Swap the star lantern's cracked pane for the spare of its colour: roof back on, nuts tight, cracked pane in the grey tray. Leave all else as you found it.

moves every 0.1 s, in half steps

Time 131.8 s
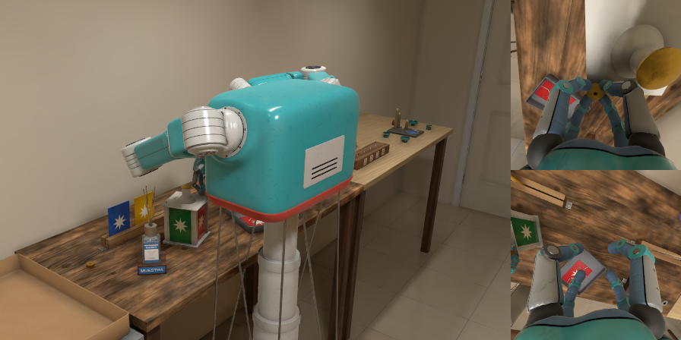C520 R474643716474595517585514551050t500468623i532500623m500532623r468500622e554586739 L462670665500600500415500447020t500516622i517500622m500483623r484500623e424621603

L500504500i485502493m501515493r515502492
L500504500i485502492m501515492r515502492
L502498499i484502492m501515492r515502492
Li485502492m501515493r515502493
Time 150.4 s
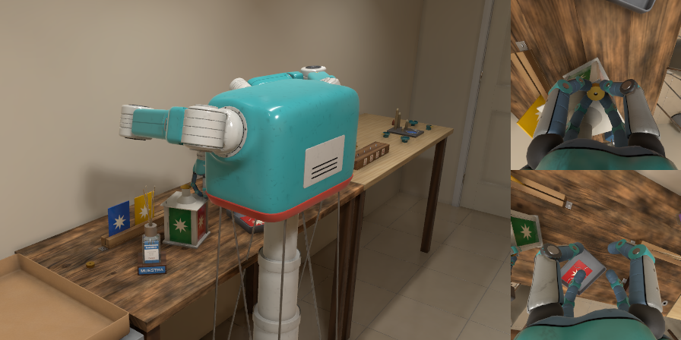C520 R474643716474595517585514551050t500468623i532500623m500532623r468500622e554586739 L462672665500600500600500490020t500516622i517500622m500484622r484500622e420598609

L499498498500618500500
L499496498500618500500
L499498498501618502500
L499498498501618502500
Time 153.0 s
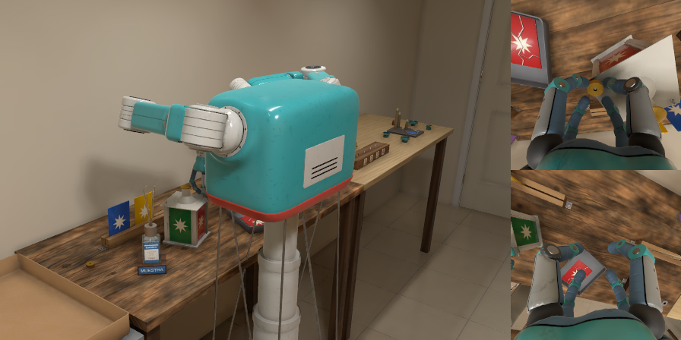C520 R474643716474595517585514551050t500468623i532500623m500532623r468500622e554586739 L462668665500600500495500400031t500522623i522500623m500478623r478500623e419591610

L487430490503490501500
L471428476507476500500t500502500i502500500m500498500r498500500
L449442456518454498500
L427462439528436499500
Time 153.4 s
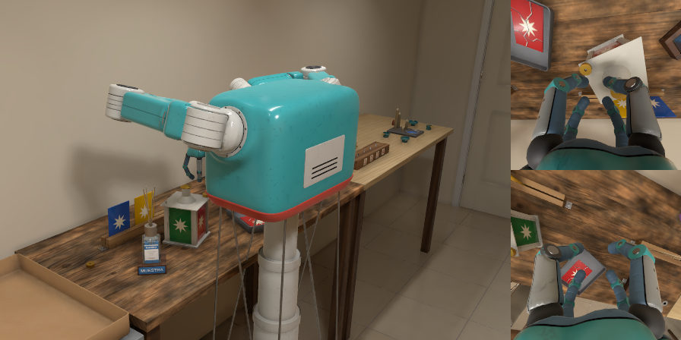C520 R475643716474595517585514551050t500468623i532500623m500532623r468500622e554586739 L455654660500600507515507401034t500524624i523500623m500476623r477500623e411582601

L417482429534422498500
L413498427533414496500
L410504426524412493500
L408504427514410489500
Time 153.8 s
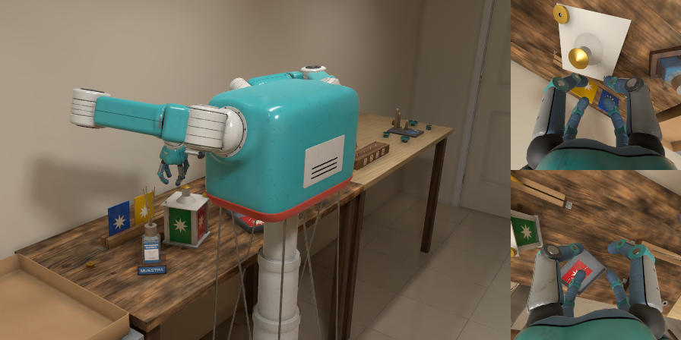C520 R474643716474595517585514551050t500468623i532500623m500532623r468500622e554586739 L435652645490596528569526433035t500524624i524500623m500476623r476500623e397582575

L407502428510410487500
L405500429508412486500
L408500430508412486500
L408500430509412485500
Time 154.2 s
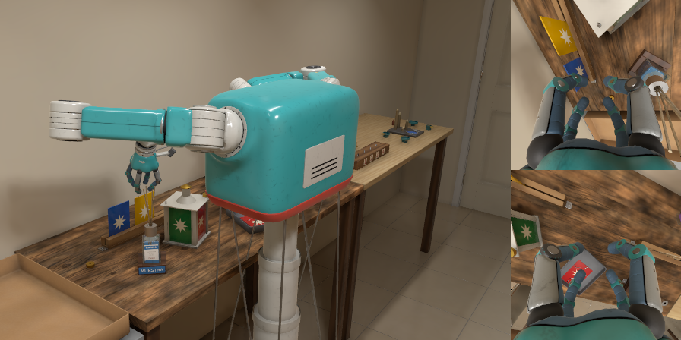C520 R474643716474595517585514551050t500468623i532500623m500532623r468500622e554586739 L413653629482595525598520494035t500524624i524500623m500476623r476500623e393584552

L405498429510412487500
L405498429512412488500
L409506432514412489500
L415518438514412489500
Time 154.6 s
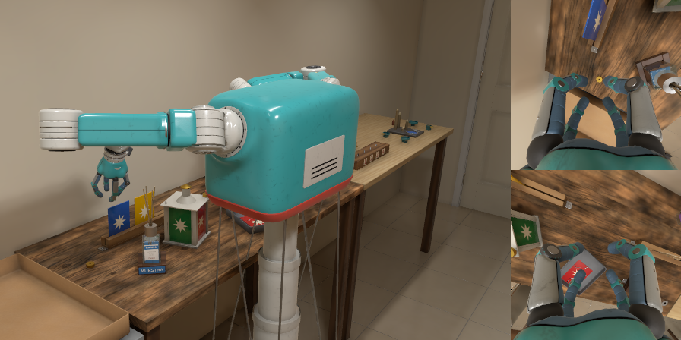C520 R474643716474595517585514551050t500468623i532500623m500532623r468500622e554586739 L392654614476595520581508559035t500524624i524500623m500476623r476500623e395584533

L432544450512414485500e507516470
L450572465512414481500
L472594482504412472500
L487604494497414464500
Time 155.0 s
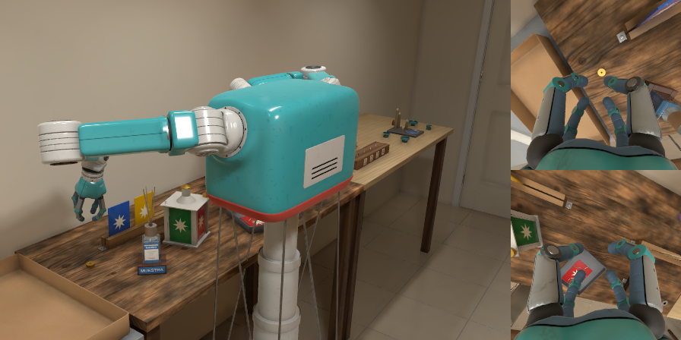C520 R474643716474595517585514551050t500468623i532500623m500532623r468500622e554586739 L381669605481597511527494596035t500524624i524500623m500476623r476500623e396591531

L494602499493422466500
L498592501492434472500
L500572500494454483500
L502554499495472491500
